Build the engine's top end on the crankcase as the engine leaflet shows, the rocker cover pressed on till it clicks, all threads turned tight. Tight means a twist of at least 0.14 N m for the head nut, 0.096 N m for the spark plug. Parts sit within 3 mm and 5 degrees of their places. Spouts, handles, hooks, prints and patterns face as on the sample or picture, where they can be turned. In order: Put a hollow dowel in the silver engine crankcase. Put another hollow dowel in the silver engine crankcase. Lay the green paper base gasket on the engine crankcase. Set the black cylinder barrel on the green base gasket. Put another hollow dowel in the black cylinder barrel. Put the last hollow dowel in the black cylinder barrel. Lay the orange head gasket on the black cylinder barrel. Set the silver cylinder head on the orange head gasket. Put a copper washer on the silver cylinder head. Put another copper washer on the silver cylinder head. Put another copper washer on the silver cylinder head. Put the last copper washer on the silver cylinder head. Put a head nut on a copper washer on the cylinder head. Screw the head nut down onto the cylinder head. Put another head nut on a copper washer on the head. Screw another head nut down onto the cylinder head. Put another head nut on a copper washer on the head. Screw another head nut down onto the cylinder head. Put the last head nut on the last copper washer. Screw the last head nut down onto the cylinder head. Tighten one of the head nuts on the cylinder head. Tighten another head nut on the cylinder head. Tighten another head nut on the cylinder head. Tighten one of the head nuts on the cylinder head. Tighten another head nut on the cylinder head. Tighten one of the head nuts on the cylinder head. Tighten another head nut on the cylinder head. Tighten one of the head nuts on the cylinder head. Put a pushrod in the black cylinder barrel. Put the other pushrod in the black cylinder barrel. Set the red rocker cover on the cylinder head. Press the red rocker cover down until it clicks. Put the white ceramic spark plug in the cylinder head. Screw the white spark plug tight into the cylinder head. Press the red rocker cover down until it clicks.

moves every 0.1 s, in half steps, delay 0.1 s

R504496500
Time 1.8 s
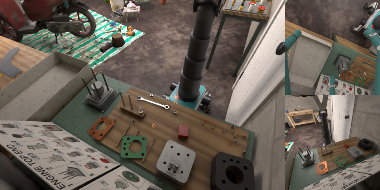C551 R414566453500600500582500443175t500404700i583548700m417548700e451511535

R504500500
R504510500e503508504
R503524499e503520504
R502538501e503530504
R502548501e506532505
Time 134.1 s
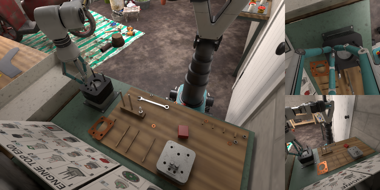C551 R420629375500600500596500527009t500490699i511504699m491504699e435561465

R504498502t500499500i502501500m499502500
Rt500499500i502501500
Ri501500500
R502494501
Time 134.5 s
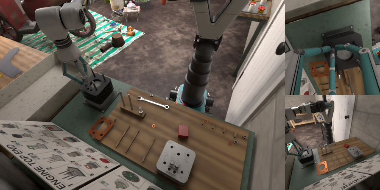C551 R421629375500600500596500527013t500488699i514505700m489506699e435561466

R502486501i499500500
R502478501
R504478502t500499500
Rt500498500i500501500m499501500
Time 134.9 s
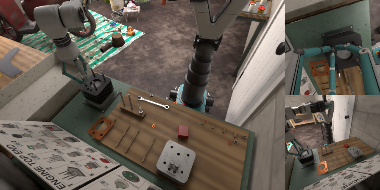C551 R420627375500600500596500527013t500488699i513505699m489506699e435561466

hold
Ri500501500
Rt500499500
hold
R502496501i500501500
R502492501
Rt500505500i495498500m504498500
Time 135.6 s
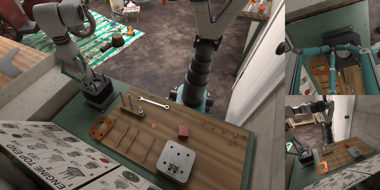C551 R420626375500600500596500527016t500485699i513507700m488507699e435560466

hold
Rt500505500
R504496500t500505500i496497500m504498500
Rt500505500i496497500
Rt500501500i499499500m501500500
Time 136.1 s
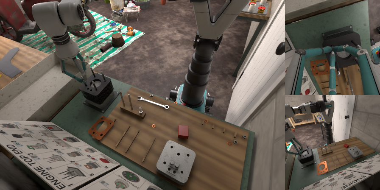C551 R420626375500600500596500527005t500491700i508504700m492505700e435560466

Rt500505498i494497497m505497498
Rt500509496i488494494m510494495
Rt500510496i487493494m511493495
Rt500508497i490495496m508495496
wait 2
R504500502i490494496m509495497
R504508502
R504514502t500508497
R504522502t500509496i489494495m510494496
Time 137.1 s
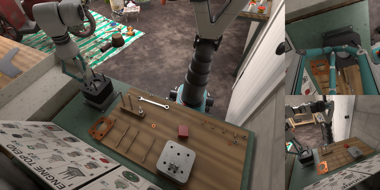C551 R420626375500600500596500527003t500492699i507504699m493504699e435560466

R502530501t500510496i487493494m511493495
R502534501t500511496m512493495
R502540501i486492495m512493495
R502548501
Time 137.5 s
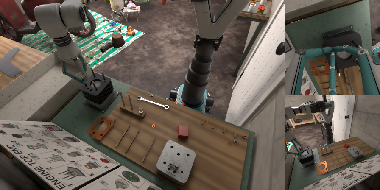C551 R421627375499600499596501527002t500492699i507504697m494503698e435561466

R502552501
R502552501
R502546501
hold
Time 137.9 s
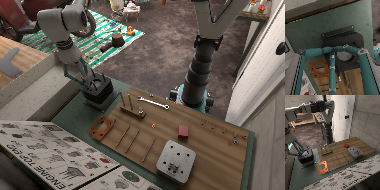C551 R421631375499600500596501527002t500492699i507504697m494503697e435561466

hold
hold
R502522501t500514495i482490494m516491494
R501512503t500526488i468482484m530483485
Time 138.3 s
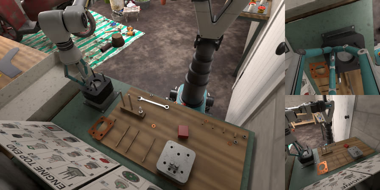C551 R421632375499600499596501527001t500492699i507503697m495503697e435561466

R502504501t500538480i455475471m543476472
R502500501t500529486i464480480m534481480
R504498502t500510497i487493495m512493495
Rt500498501i500499500m500499500
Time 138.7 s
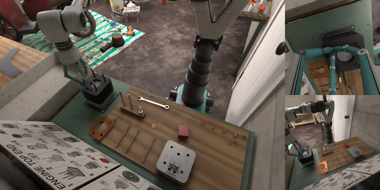C551 R420632375500600500596500527001t500494698i507504698m494503697e435561465

Rt500497501i501500500m499500500
Rt500497500i501500499m499500499
Rt500498500i501501500m499501500
Rt500494500i504503500m496503500
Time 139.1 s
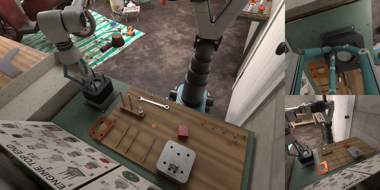C551 R421632375500600500596500527007t500490699i509505698m492504697e435561466

Rt500493500i506504501m493504501
Rt500494500i505503501m494503501
Rm497502501
R502496501t500500501m499501501
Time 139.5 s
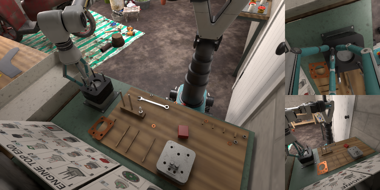C551 R421632375500600500596500527021t500482699i514508699m486508698e435561466

R502488501
R502480501i501500501
R502474501
R504474502
hold
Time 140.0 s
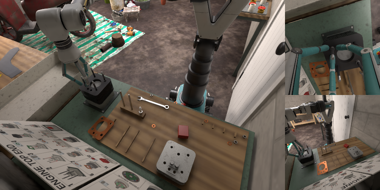C551 R420630375500600500596500527022t500483700i515508700m485508699e435561466

hold
R504494502
hold
hold
hold
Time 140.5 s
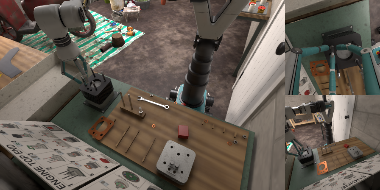C551 R421628375500600500596500527022t500483700i515508700m485508699e435561466

Rt500496501i503502501m496502502
Rt500477505i519512505m480512506
Rt500449505i544526505m456525506
Rt500439500i557533499m443533499
Rt500447494i548527494m453527494
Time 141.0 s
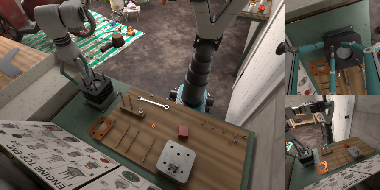C551 R421627375500600500596500527072t500457705i536521705m464521705e435561466

hold
Rt500488497
hold
hold
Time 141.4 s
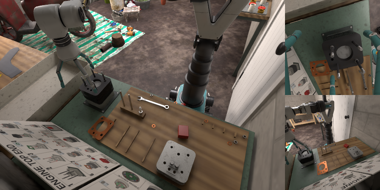C551 R420628375500600500596500527175t500403699i583548699m417548700e435561466

R502480501
R503460499
R504426497
R509406491498504499500t500503500i497499500m502499500
R524418467497516496500t500509500i492496500m507496500
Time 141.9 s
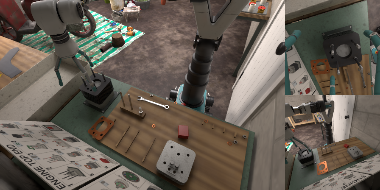C551 R420623375500600500596500527175t500403699i584548699m417548700e435560465

R540448442497530494500t500512500i489494500m510494500e493498440
R551482420497540492500t500512500i490494500m510495500e494504429
R555506412497544492500t500512500i490494500m510495500e496506426
R556520410497546492500t500512500i490494500m510495500
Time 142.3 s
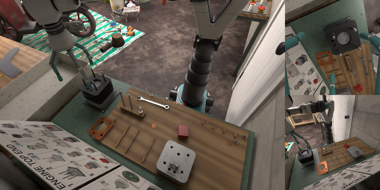C551 R425613367503600498599498515154t500417699i572542700m428542700e434560457

R555530412497546492500t500512500i490494500m509494500
R554538413497546489500t500512500i490494500m509494500
R552544417497546489500t500512500i489494500m510494500
R551552420497546489500t500512500i489494500m510495500
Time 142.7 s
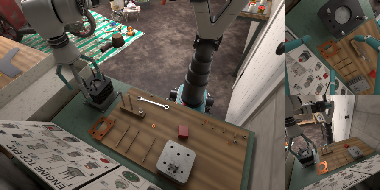C551 R434617352507600496599493489125t500432700i559534699m439535700e434562445

R550558422498544490500t500512500i489494500m510494500
R549566424499544488500t500512500i490494500m510494500
R547574427499544488500t500512500i490494500m510494500
R543586435500540491500t500512493i490494496m510494500
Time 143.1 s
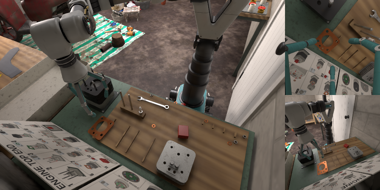C551 R442627339512599493592487464094t500448700i546526699m452527700e435566435

R538596445500534491500t500512482i490494486m510494492
R528602460499524493500t500512471i490494476m510494482e511536470
R518602473500516496500t500511476i490494473m510494472
R508588489t500504487i492496483m509495477
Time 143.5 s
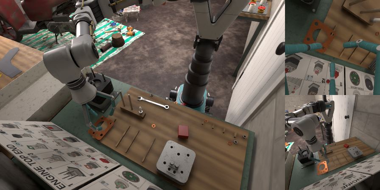C551 R448642329516598491583482446059t500466681i531518685m467519691e437572427

R506568497t500504497i497499493m503499487
R504540500497502501500i498499498m503499495
R504518502t500503499i496498498m501499500
Rt500510495i488493494m510494494
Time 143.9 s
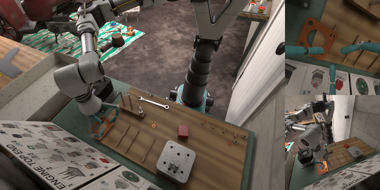C551 R449655327516598491580482443043t500473668i523514668m475515668e438576426

Rt500501500i501500500m501499500
Rt500498502i504502502
hold
R502504501t500498500
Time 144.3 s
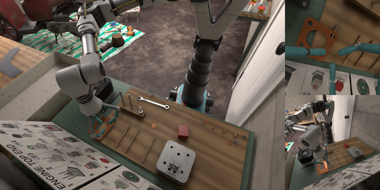C551 R449656327516598490580481443036t500476667i521512666m478512667e438577426

R502520501501500498500
R504538502
R504552502
R504552502
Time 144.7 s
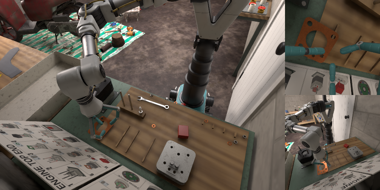C551 R449658327516598490580481443040t500474667i523513668m477513668e439578426

R504542502
R504526502
hold
hold
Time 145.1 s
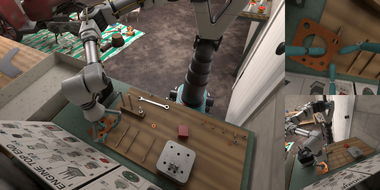C551 R449666327517598490580481443040t500474667i523513668m477513668e440581425

R502500501
Rt500505500i495497500m505497500
R502498501t500511500i490494500m510494500
Rt500512501i490494500m511494500
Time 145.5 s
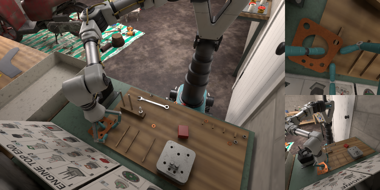C551 R449667327517598490580481443038t500475667i522513668m478513668e440581425

Rt500501500i499499499m501499499
Rt500500498i499499498m501499498
Rt500501497
Rt500504499i496498499m503497499
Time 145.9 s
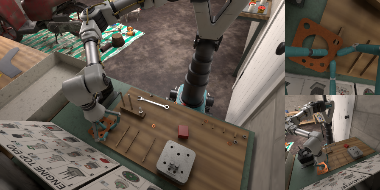C551 R449667327517598490580481443024t500481667i515509667m485509667e440581425

Rt500504499i497498499m503498499
hold
Rt500503499m502498499
Ri498498499
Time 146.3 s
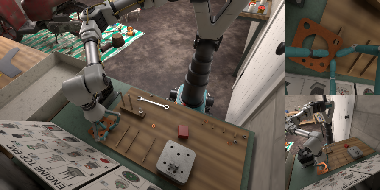C551 R449667327517598490580481443018t500484666i512508666m487508666e440581425

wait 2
R504490502
R504480502
R502458501
R502436501
R502406501e493464501
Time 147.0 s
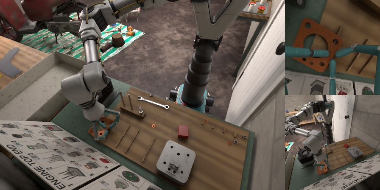C551 R449663327517598490580481443016t500484666i511507665m488507665e439580426

R504382502t500503499i499499500m502499500
R503366504
R503362508502498501500
R500364522504498505500t500503499i499498500m501498500
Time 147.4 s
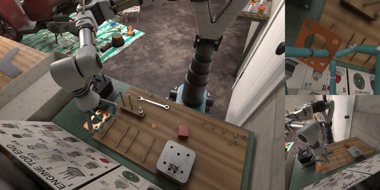C551 R449645327517598490580481443015t500484667i511507665m490507665e438574427

R497370541507496508500
R493386569509494514500m501498500
R489404591509492518500
R485428610511492522500
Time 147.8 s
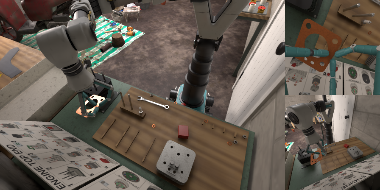C551 R448625334512599493582487445014t500484667i510506666m490507666e437567429

R483446622511492522500
R482464629513492523500
R482478630514492521500
R483492627514492521500
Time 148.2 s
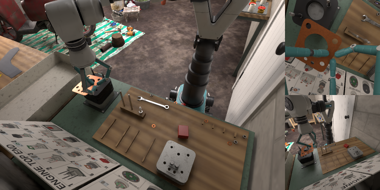C551 R444617354499600499585500448014t500484667i510506666m490507666e434563442

R484506616513494518500
R490522585
R495532549505496507500
R501528521
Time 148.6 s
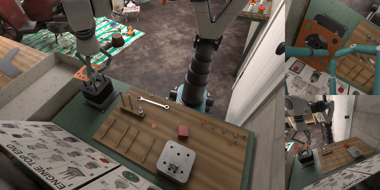C551 R441619372490599505587511451014t500484667i510506666m490507666e434561457

hold
R504504502502500501500
hold
hold
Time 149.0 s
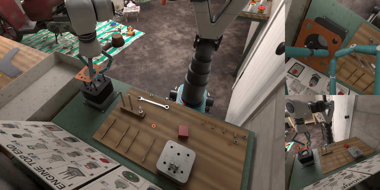C551 R440622373489599506587512452014t500484667i510506666m490507666e434561459

hold
R504508500500504504500
R505520498502506510500
R505536498502504510500
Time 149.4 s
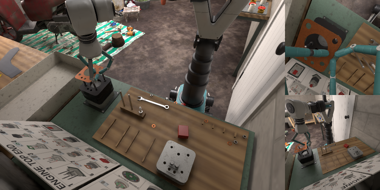C551 R440623373488599507586513451014t500484667i510506666m490507666e434562459

R505546498501502507500
R504552500
R504552502
R504550502e501502503
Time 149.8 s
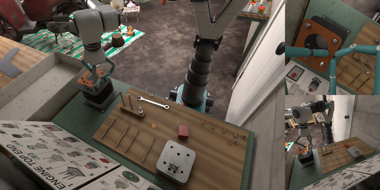C551 R440630373485599508585517450014t500484667i510506666m490507666e434563457

R502544501
R502528501
R502514501
hold
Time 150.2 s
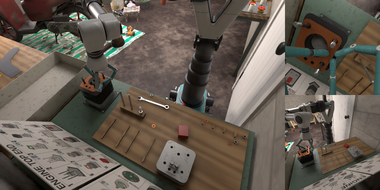C551 R440637373485599507585517450014t500484667i510506666m490507666e434564458

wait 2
R504496502
R504498502
R504500502
R504504502
R504504502
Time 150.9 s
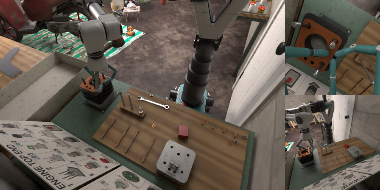C551 R440638373485599507585517450014t500484667i510506666m490507666e434564458

R504504502
hold
R504500502
R504500502
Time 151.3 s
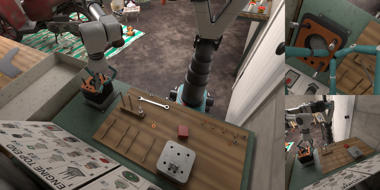C551 R441639373485599507585517450014t500484667i510506666m490507666e434564458

hold
R502500501
R502500501
R502502501
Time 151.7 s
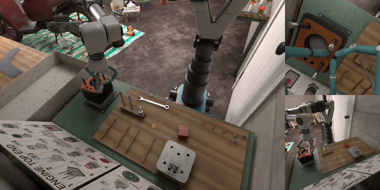C551 R441639373485599507585517450014t500484667i510506666m490507666e434564458

hold
hold
hold
hold
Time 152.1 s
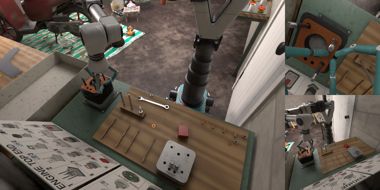C551 R441640373485599507585517450014t500484667i510506666m490507666e434565458

Ri499499500m500499500
Rt500498499i504502501m496501501
Rt500493500i509505502m491504502
Rt500492500i510506501m489505501
Rt500494501i507504501
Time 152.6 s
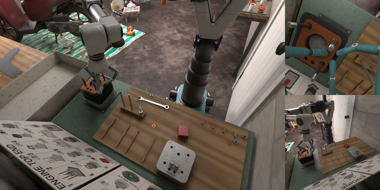C551 R441640373485599507585517450026t500480667i516510667m484509667e434565458

hold
Rt500499500
hold
R502490501497500496500
R501476503493500487500
